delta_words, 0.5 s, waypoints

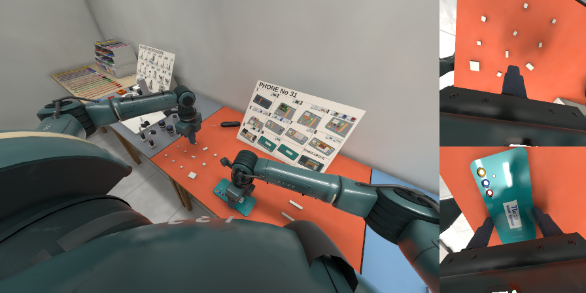R 68 537 243, -1 100 1, 61 0 79, 77. L -119 458 461, 0 100 0, 49 0 87, 0. Base. Head 28 47. Camera 559, 0 73 68, 100 0 0

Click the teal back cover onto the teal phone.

R up 1 tipaway 0 open 5 L right 0 open 1 B500500500
